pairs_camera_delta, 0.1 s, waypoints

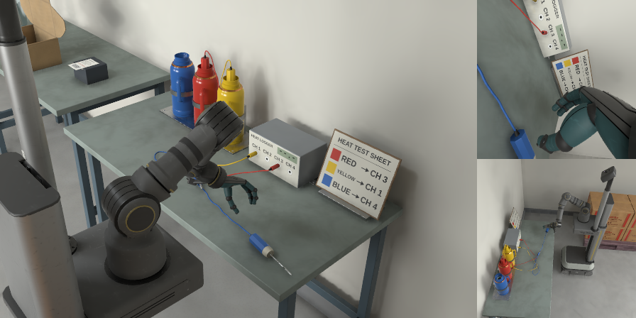R 17 137 1607, 37 90 21, 78 -43 46, 46, tips 13 10 104, 18 68 106, 3 68 105. Base. Camera 1083, 1 -85 -53

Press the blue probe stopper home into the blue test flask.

position x=+16 y=+41 z=+3 rotation rx=+3.6 ry=+3.3 rz=+4.4 grip=+1 thumb thumb_x=-1 thumb_y=-1 thumb_z=+0 index index_x=+0 index_y=+0 index_z=+0 middle middle_x=+0 middle_y=+1 middle_z=+0 | base forward=+0 left=-1 turn_left=+0.0
